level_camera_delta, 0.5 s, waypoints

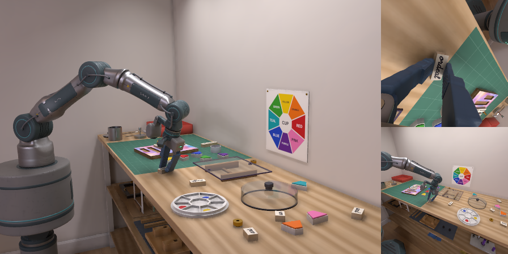R -121 388 1397, -27 93 27, -66 -38 65, 24. Base. Camera 414, -1 16 99, 100 3 0

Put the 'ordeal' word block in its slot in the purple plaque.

R496463520490522493490
